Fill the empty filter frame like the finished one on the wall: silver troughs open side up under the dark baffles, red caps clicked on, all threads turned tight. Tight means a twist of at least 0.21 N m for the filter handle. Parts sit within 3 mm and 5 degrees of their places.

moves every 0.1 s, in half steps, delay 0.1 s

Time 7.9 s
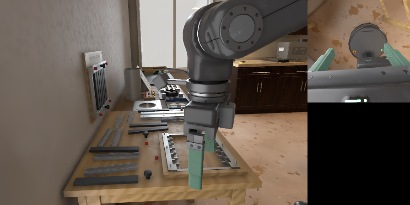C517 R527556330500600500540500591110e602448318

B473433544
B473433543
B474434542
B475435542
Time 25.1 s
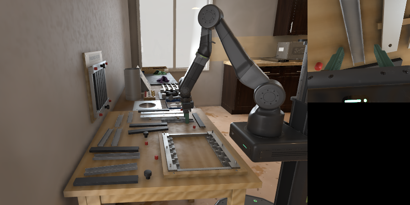C517 R547614531507599513500487599066e567473493

R501504496485496508500
R501502496488496505500
R501502498491498505500
hold
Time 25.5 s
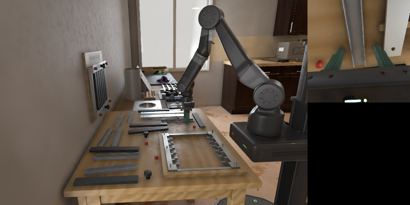C517 R547615530501600503498497600066e569473497

R501500498497500500500
R503498497
R503498497500500500460
R501498498500500500460
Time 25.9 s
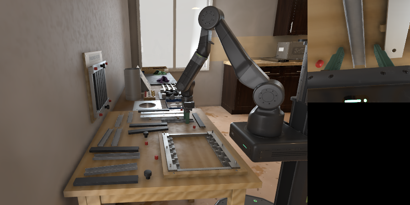C517 R547616530500600500498500600066e569473498

R501498498500500500460
hold
R501498498502500501460
R501500498502500501466
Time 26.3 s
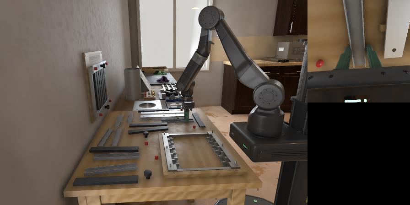C517 R547616530500600500498500600029e569473498

hold
hold
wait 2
R501488498
R501476498
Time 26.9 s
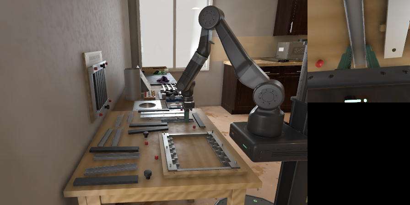C517 R547615530500600500498500600029e569473498

R502458494
R503444487
R505452465
R509470442
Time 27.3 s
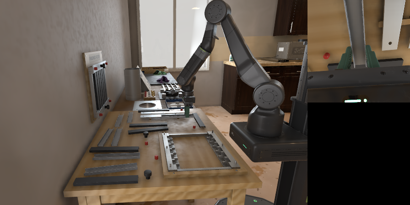C517 R547606528499600500498500600029e575468494

R511488415500498497500
R512498395
R512502385500500497500
R515502382500500497500
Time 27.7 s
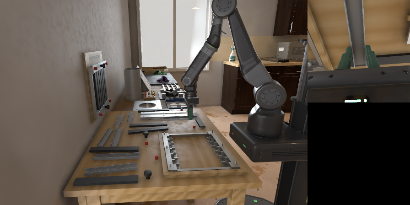C517 R550604509501600501497499600029e578463482

R514502379498498499500
R516502378498498499500
R516502378497498497500
R516504378497500497500
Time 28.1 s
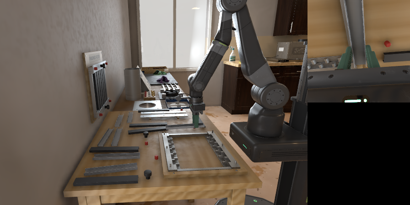C517 R553605482503600501496499600029e580460466

R514504379497500497500
R513502381
R515502382500498497500
R514502387
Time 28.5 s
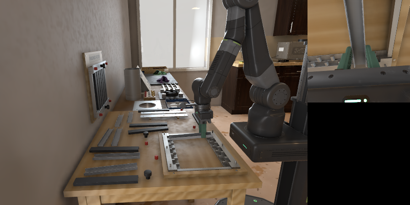C517 R556605456505600501496499600029e582459450

R512502401497500497500
R511502421497500497500
R505502447
R503500468
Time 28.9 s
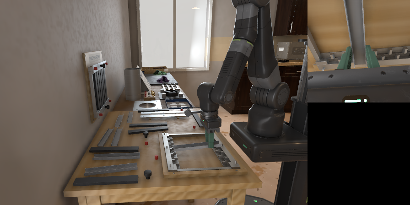C517 R559606436506600501495499600029e586460437

R502500486
hold
hold
hold
hold
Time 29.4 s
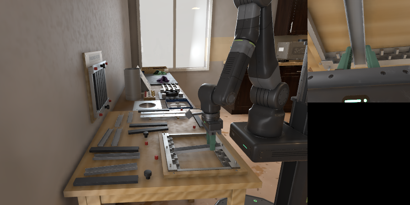C517 R559606433507600501495500600029e586461434

hold
R500500503
R499500504
hold
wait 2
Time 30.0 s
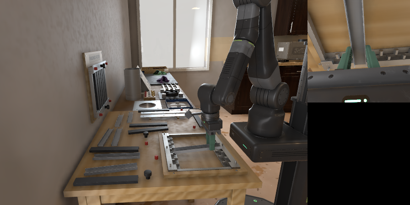C517 R558606434507600501495500600029e586461435

R500506497
R501514496
R500520497500500497500
R500520500499500494500
R497512500499500494500
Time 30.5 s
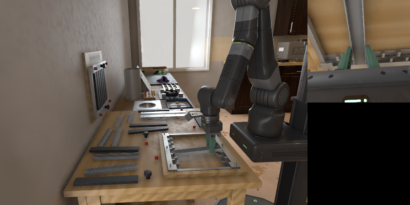C517 R558609433508600501495500600029e583463432

R497506500
R499512502499500507500
R502518501498500514500
R504516501500500513500
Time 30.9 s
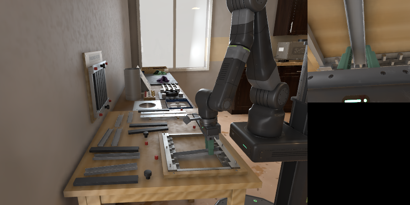C517 R558612433508600500495500600029e580465431

R503512503500500510500
R502506501
hold
hold
